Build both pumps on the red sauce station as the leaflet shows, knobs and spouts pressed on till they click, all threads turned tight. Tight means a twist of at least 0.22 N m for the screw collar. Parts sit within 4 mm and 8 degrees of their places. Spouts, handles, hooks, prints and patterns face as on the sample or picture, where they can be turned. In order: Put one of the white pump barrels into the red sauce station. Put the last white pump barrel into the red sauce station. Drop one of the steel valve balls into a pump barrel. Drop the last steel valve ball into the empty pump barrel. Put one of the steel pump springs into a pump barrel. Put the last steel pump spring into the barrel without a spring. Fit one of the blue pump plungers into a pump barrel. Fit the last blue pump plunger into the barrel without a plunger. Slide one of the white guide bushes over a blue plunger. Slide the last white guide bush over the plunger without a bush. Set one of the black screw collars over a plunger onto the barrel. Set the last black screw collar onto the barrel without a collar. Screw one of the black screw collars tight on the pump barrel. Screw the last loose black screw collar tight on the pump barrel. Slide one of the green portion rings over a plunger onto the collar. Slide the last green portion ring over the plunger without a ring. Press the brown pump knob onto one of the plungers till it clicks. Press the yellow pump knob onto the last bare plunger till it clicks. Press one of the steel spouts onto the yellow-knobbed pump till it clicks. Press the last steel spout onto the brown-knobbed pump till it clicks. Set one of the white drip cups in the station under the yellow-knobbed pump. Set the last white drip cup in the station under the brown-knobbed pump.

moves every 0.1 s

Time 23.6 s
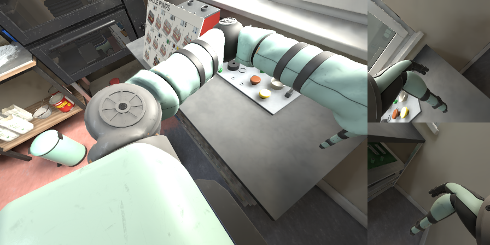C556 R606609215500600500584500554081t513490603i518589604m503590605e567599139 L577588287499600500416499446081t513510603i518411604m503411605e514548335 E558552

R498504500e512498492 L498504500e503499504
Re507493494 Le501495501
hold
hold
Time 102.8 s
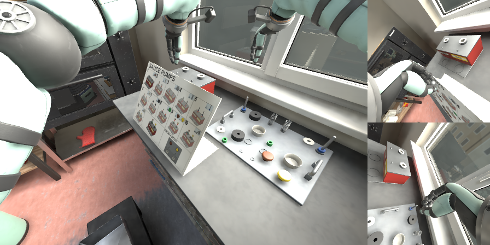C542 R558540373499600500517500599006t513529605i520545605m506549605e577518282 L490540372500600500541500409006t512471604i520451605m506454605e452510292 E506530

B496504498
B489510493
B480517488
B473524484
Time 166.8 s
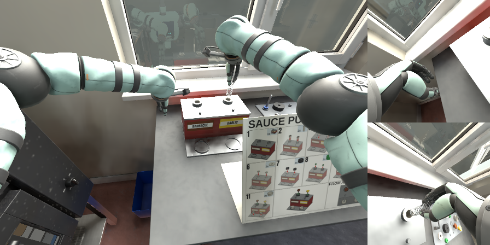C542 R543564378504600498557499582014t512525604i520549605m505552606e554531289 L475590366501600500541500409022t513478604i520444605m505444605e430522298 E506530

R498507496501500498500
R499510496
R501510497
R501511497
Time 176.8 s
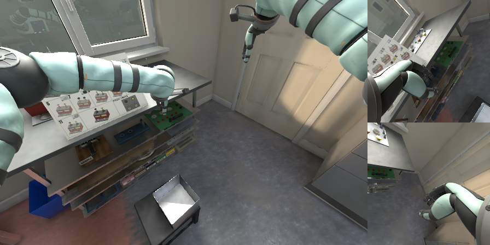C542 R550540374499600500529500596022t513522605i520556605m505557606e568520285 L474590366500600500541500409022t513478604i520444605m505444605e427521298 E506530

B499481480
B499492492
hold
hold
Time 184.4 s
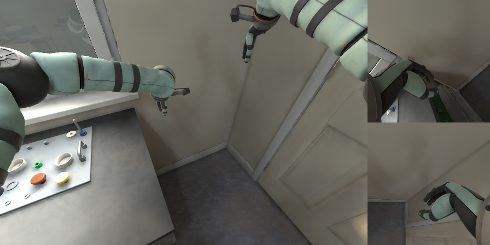C542 R551540374499600501529500596022t513522605i520556605m505557606e570520285 L475590367501600500541500409022t513478604i520444605m505444605e429522298 E506530

hold
hold
hold
hold
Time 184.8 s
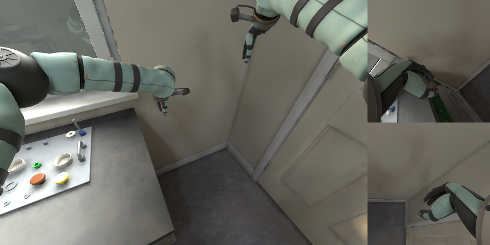C542 R551540374499600500529500596022t513522605i520556605m505557606e570520285 L475590366501600500541500409022t513478604i520444605m505444605e429522298 E506530

hold
E502499
E515497
E542492
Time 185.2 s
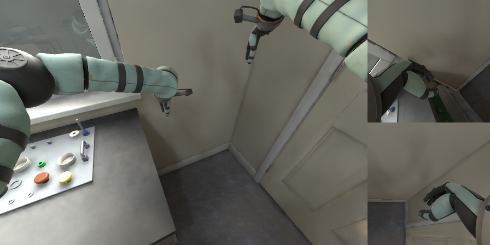C541 R556540372499600500532500595022t513522605i520556605m505557606e572521282 L480590367501600500538500407022t513478604i520444605m505444605e432522300 E508530

E575486
E606481
E625477
E631476
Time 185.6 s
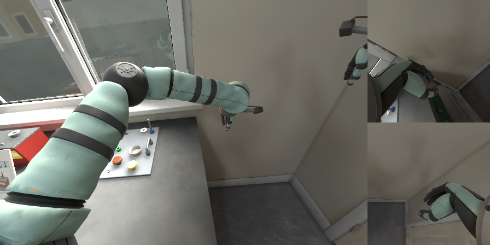C534 R614543331499600501570500571022t513522605i520556605m505557606e590523243 L544593360501600500494500400022t513478604i520444605m505444605e471525320 E534525

E622478
E599482
E565488
hold
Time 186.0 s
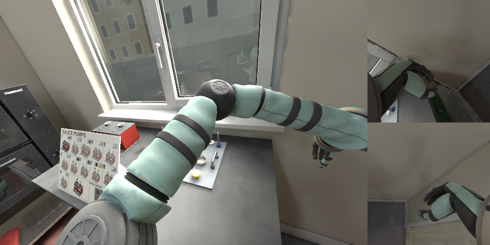C527 R646546278500600501592500539022t513522605i520556605m505557606e590527206 L592596332500600499456500410022t513478604i520444605m505444605e510528322 E556521

hold
hold
hold
hold
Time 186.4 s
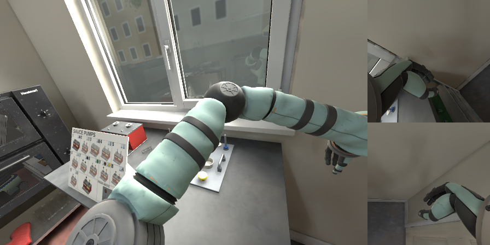C526 R649547270500600501594500535022t513522605i520556605m505557606e589527201 L597597327500600499452500412022t513478604i520444605m505444605e515528322 E559520

hold
L489498507500498500500
L478497516500496500500
L468497524500494500500
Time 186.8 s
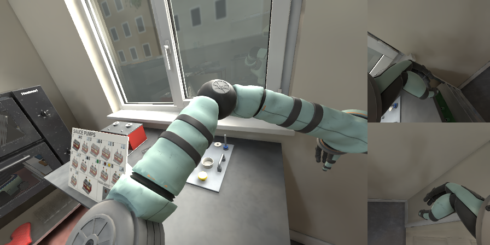C526 R649547270500600501594500535022t513522605i520556605m505557606e589527201 L591596332501600499455500411022t513478604i520444605m505444605e511527325 E559520

L461497530500493500500
L458497533500492500500
L458496533500492500500
L458496532500492501500
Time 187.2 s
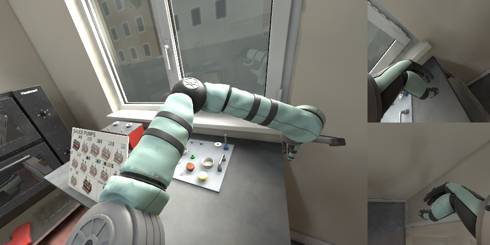C526 R649547270500600501594500535022t513522605i520556605m505557606e589527201 L573596347501600499466500406022t513478604i520444605m505444605e496525333 E559520

L458497532500492501500e469498512
L458497532500492501500e468498510
L458497532500492500500
L459497532500492500500
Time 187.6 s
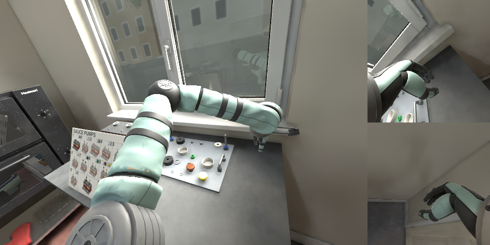C526 R649547270500600501594500535022t513522605i520556605m505557606e589527201 L555595362502600499478500403022t513478604i520444605m505444605e480524339 E559520

L459496532500492501500
L458496532501492501500
L458496532501492501500
L459497532500492500500
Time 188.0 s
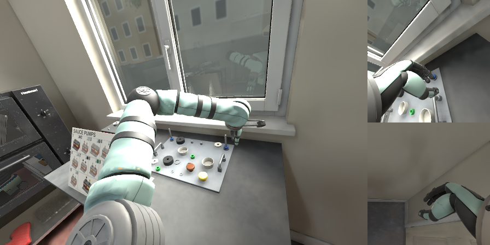C526 R649547270500600501594500535022t513522605i520556605m505557606e589527201 L539594375501600500488500401022t513478604i520444605m505444605e464527341 E559520

L459497532500492500500
L459496532501492501500
L459496532501492501500
L459496532500492500500
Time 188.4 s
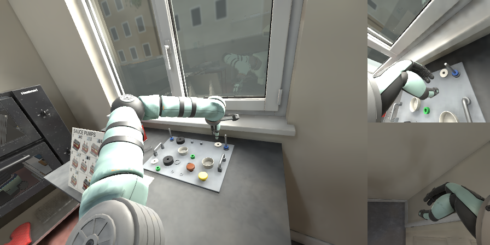C526 R649547270500600501594500535022t513522605i520556605m505557606e590527201 L521594390501600500500500400022t513478604i520444605m505444605e452530341 E559520

L459496531500492500500
L458496531501492500500
L458496531501492500500
L459496532501492500500
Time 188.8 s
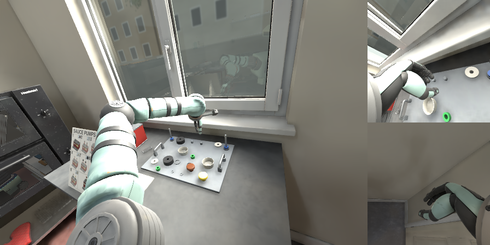C526 R649547270500600501594500535022t513522605i520556605m505557606e590527201 L503593405501600499513499401022t513478604i520444605m505444605e444533340 E559520

L459496532501492501500
L459496532500492501500
L459496531500492500500
L462496529501493500500
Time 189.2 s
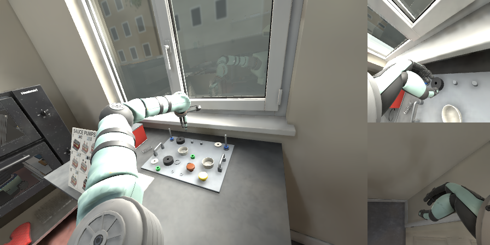C526 R649547270500600501594500535022t513522605i520556605m505557606e590527201 L485592420501600499525499403022t513478604i520444605m505444605e442534340 E559520

L466497526501493500500
L474497520501491500500
L482497513501490501500
L485497511501492501500
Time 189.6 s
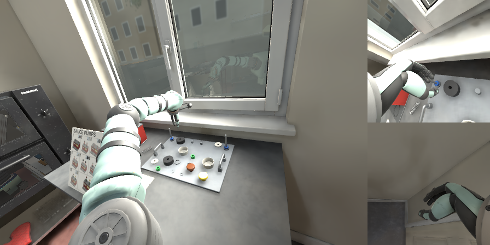C526 R649547270500600501594500535022t513522605i520556605m505557606e590527201 L472592430501600499538499408022t513478604i520444605m505444605e447536341 E559520

L484498512501494500500
L476501518501496500500
L468504524
L473509521500498500500
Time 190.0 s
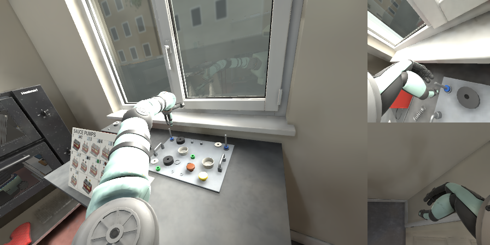C526 R649547270500600501594500535022t513522605i520556605m505557606e590527201 L462593439501600500543499410022t513478604i520444605m505444605e454541345 E559520

L484512513
L493509504501499501500
L497502498
hold
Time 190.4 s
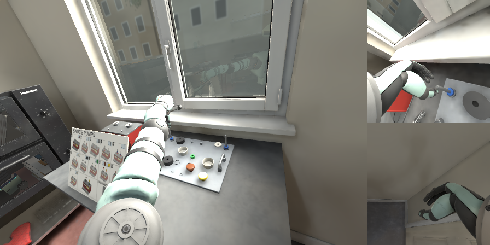C526 R649547270500600501594500535022t513522605i520556605m505557606e590527201 L458597442501600500544499410022t513478604i520444605m505444605e464554346 E559520

hold
hold
L500499497
L500504497e499501499
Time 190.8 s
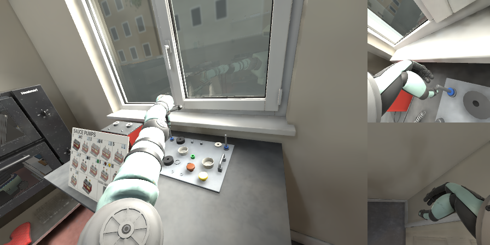C526 R649547270500600501594500535022t513522605i520556605m505557606e590527201 L458598443500600500544500410022t513478604i520444605m505444605e464554347 E559520

L500512496e495500500
L500518496
L500520496
L500518496
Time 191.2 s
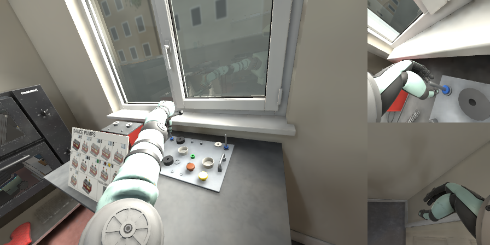C526 R649547270500600501594500535022t513522605i520556605m505557606e590527201 L458606442500600500545500410022t513478604i520444605m505444605e463556347 E559520

L500514496
L500508496t500496500i500505500m501505500
Le507511500
Lt500496500i500505500m500505500
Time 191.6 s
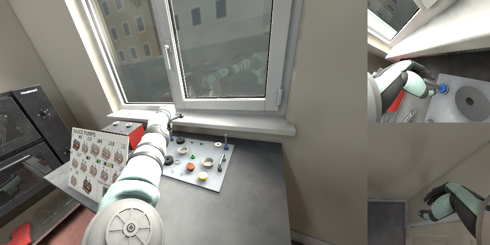C526 R649547270500600501594500535022t513522605i520556605m505557606e590527201 L458610442501600500545500410015t513475604i520448605m506448605e464560347 E559520

L500498497t500496500i500505500m500505500e500500499
L500498497500501500500i500505500m500505500e498497499
Lt500497500e501501499
L499497496t500496500
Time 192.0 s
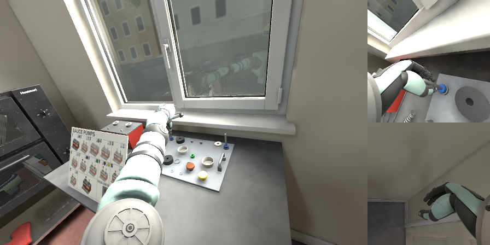C526 R649546270500600501594500535022t513522605i520556605m505557606e589527201 L458609442501600500544499410006t513472604i520453605m506452605e463559346 E559520

L499498496500499500500e502503498
Lt500498499i499502499m500502499e503503499
L500498496t500495498i499504499m499504498e503502498
Lt500498499i499502500m499503499e502502498
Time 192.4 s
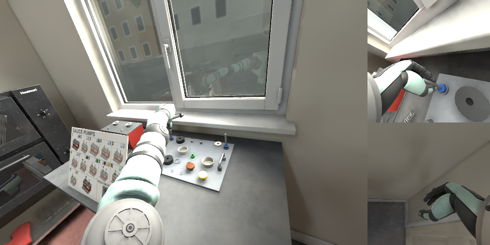C526 R649546270500600501594500535022t513522605i520556605m505557606e589527201 L458609442501600500545499410003t513470604i520454605m505453605e463559347 E559520

Lt500496499i500502500
Lt500496499i500502499m500503499
Lt500495499
Lt500494498i499503499m500504498
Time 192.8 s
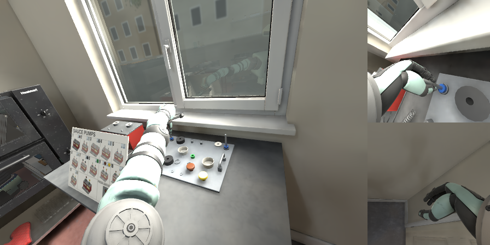C526 R649546270500600501594500535022t513522605i520556605m505557606e590527201 L458610442500600500545499410003t513470604i520455605m505454605e464559347 E559520

Lt500495499m500503499
L500497497501501500500t500499500i500501500m500501500
Lt500501500i500499500m500499500
L499498496t500502500i500498500m500498500
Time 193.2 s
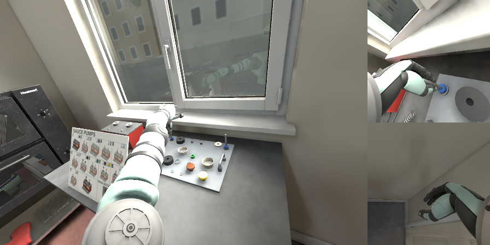C526 R649546270500600501594500535022t513522605i520556605m505557606e590527201 L458609442500600500544500410004t513470604i520454605m505453605e463559347 E559520

L499496496500499500500t500502500i500497500m500498500
L500485496t500503500i500497500m500497500
L500473496t500505500i500493500m500494500
L498466493t500504500m500494500
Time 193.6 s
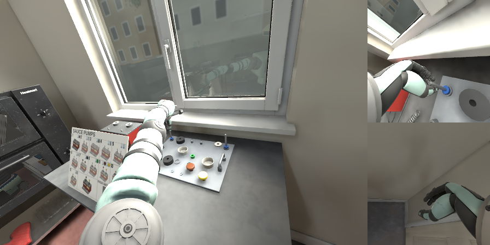C526 R649546270500600501594500535022t513522605i520556605m505557606e589527201 L458602442500600500545500411013t513474604i520449605m505449605e462555346 E559520

L494464489t500501500i500496500m500497500
L484469479t500505500i500493500m500494500
L475477468t500509500i500490500m500490500
L471483461
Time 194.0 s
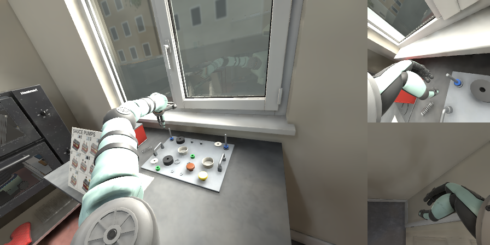C526 R649546270500600501594500535022t513522605i520556605m505557606e589527201 L452592435500600501545501411024t513479604i520442605m505442605e443538341 E559520

L469486459
L473489464t500503500
L479492473
L488494484e484504490
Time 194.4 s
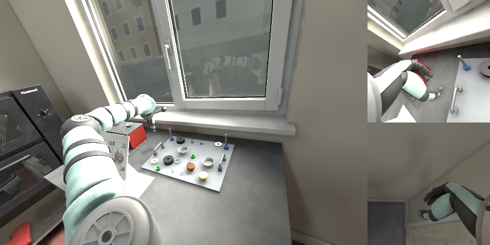C526 R649547270500600501594500535022t513522605i520556605m505557606e590527202 L440587420500600501545501410035t513485604i520437605m505437605e422536330 E559520

hold
L499498498
hold
hold
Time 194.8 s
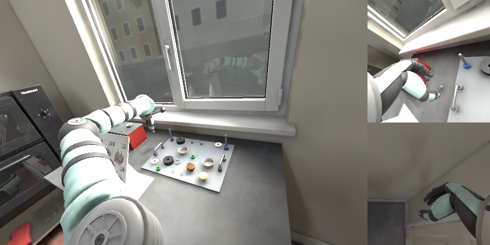C526 R649547270500600501594500535022t513522605i520556605m505557606e590527201 L440588419500600500545500410035t513485604i520437605m505437605e420537328 E559520

Lt500502501i500497501m500502499
Lt500509502i498489502m499513492
Lt500518501i495481501m499522479
Lt500522498i495479498m500524466
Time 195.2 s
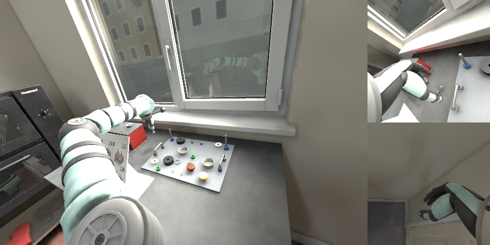C526 R649547270500600501594500535022t513522605i520556605m505557606e590527201 L440587419500600500545500410047t512497606i517422607m504454592e420537329 E559520

Lt500517497i495485497m501514467
Li498493498m500504480
Li498497499m501501492
Lm500501496
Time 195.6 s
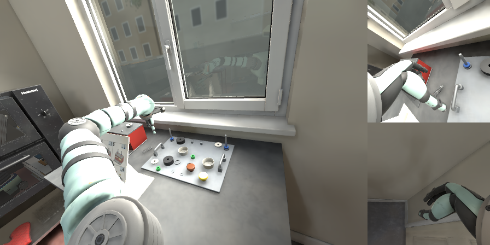C526 R649547270500600501594500535022t513522605i520556605m505557606e590527201 L440587419500600500545500410060t512510603i513411604m505463565e420537329 E559520

hold
Lm500500498
B500503492
B499509477
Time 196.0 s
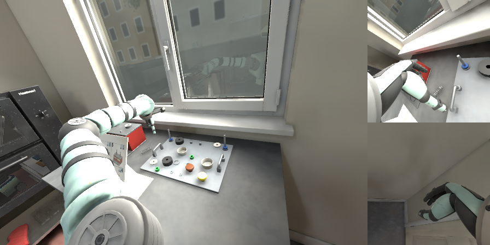C526 R649547270500600501594500535022t513522605i520556605m505557606e590528203 L439587420500600500545500410060t512510603i513411604m505463563e419537328 E559520

B499515459
B499520447
B500523441
B500522442
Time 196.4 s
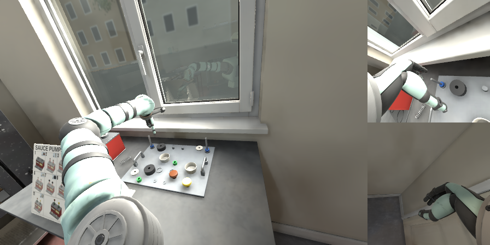C526 R649547271500600501594500535022t513522605i520556605m505557606e591528203 L440588420500600500545500410060t512510603i513411604m505463563e419537326 E559520

B499519449
B499513463
B500507481
hold
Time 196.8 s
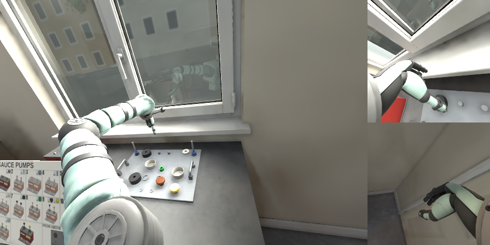C526 R649547270500600501594500535022t513522605i520556605m505557606e590527201 L440588419500600500545500411060t512510603i513411604m505463563e420537328 E559520

hold
hold
hold
L489500495498498502500t500497501i500501500
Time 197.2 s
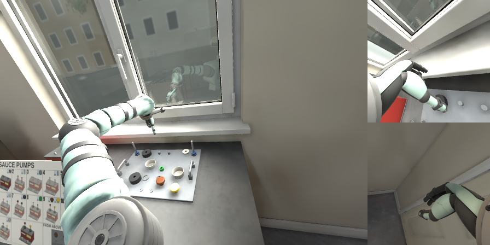C526 R649547270500600501594500535022t513522605i520556605m505557606e590527201 L439588419500600500545500411060t512510603i513411604m505463563e420537329 E559520

L477501490496497505500t500489501i500506501
L465501486494496507500t500484501i500511501
L457502483493494509500i500515501
L454504482492493511500t500489500i500514500
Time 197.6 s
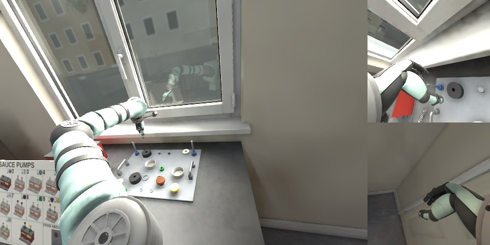C526 R649547270500600501594500535022t513522605i520556605m505557606e590527201 L422589413488599490552497415038t512495604i513425605m505463563e417537326 E559520

L454504482492493511500t500489500i500513500e496502497
L455504483492494510500t500493500i500505500
L457503483492494510500t500495500i500505500
L465502486493494509500i500504500
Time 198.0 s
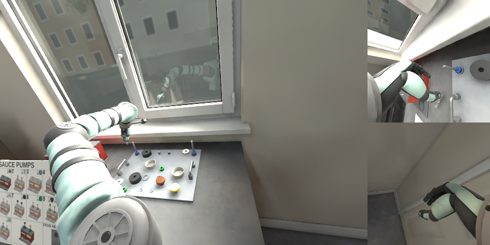C526 R649547270500600501594500535022t513522605i520556605m505557606e590527201 L405591407477595478559496420026t512487605i513433605m505463563e415537324 E559520

L475502489494495508500t500501500i500501500
L479503491493495509500t500496500i500505500m500500499
L479503492493494510500t501499500i500501500m500500499
L482503493494494509500t500497500i500504500
